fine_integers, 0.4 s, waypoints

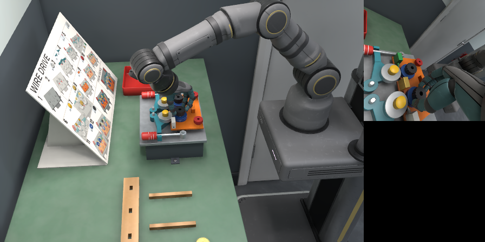R 448 44 941, 0 0 -100, -82 -57 0, 25, tips 13 20 105, 20 57 105, 5 57 105. Base. Camera 507 832 1583, -6 -75 -66, -100 8 0
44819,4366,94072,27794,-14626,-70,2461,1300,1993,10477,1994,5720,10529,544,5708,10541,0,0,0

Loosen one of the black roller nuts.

44873,4369,94081,31410,-1777,-12,610,1500,4193,9777,1911,4569,10204,520,4655,10174,-4,6,2
